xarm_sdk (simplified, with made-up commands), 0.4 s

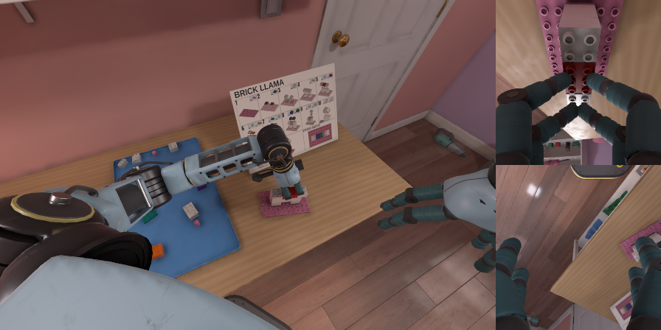R 362 -160 319, 0 0 -100, 0 100 0, 112, tips 19 -66 131, 19 66 131, -19 66 131, -19 -66 131. L 488 79 89, 21 -30 -93, 82 58 0, 14, tips 18 15 130, 19 -15 130, -19 -6 128, -19 6 128. Base. Camera 120 36 643, 54 30 -79, 48 -88 0
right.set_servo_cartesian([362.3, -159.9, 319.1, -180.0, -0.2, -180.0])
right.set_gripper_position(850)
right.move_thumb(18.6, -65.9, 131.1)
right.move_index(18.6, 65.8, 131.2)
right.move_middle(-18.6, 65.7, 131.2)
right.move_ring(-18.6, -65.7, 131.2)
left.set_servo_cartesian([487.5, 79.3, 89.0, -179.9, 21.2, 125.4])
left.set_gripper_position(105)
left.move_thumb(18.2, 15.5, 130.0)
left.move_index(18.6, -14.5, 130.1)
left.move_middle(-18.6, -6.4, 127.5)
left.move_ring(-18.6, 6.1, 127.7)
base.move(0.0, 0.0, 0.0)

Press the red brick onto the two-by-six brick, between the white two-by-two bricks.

right.set_servo_cartesian([360.8, -160.3, 319.8, -180.0, -0.2, -180.0])
right.move_index(18.6, 65.7, 131.2)
left.set_servo_cartesian([476.4, 127.9, 114.5, -179.9, 20.9, 131.9])
left.set_gripper_position(208)
left.move_thumb(18.2, 20.5, 131.2)
left.move_index(18.6, -20.9, 131.4)
left.move_middle(-18.6, -19.9, 131.3)
left.move_ring(-18.6, 20.2, 131.3)
base.move(-0.1, 0.1, 0.0)
